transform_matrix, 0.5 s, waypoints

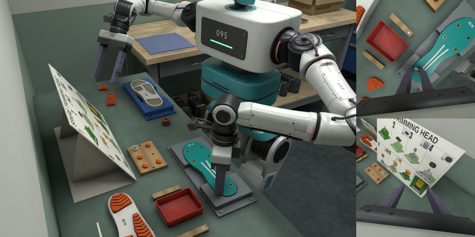R 437 -302 193, 54 19 -82, 34 -94 0, 76. L 386 258 43, 0 0 -100, -77 -63 0, 25. Base. Camera 873 688 702, -51 -65 -55, -78 62 -1
right matrix: 0.769 0.343 0.539 0.437 0.283 -0.939 0.194 -0.302 0.573 0.004 -0.820 0.193; gripper: 0.076
left matrix: 0.632 -0.775 -0.005 0.386 -0.775 -0.633 0.003 0.258 -0.005 0.002 -1.000 0.043; gripper: 0.025
base: 0.000 0.000 0.000

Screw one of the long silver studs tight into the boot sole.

right matrix: 0.769 0.343 0.539 0.437 0.283 -0.939 0.193 -0.302 0.573 0.004 -0.820 0.193
left matrix: 0.965 0.261 0.001 0.386 0.261 -0.965 -0.004 0.258 -0.001 0.004 -1.000 0.043
